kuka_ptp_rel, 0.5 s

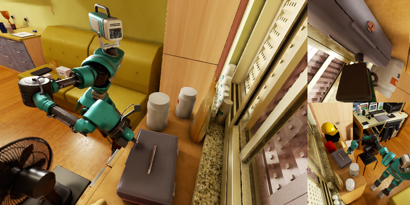R joints 85 117 -69 94 -62 43 -83, 353 -563 85, 71 -8 -70, -55 57 -62, 40. Torso joints 425. Camera 403 -857 523, -4 78 -62, 99 10 6

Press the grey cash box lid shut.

PTP_REL {A1 0.47, A2 0.96, A3 1.42, A4 0.17, A5 0.07, A6 2.29, A7 0.33}
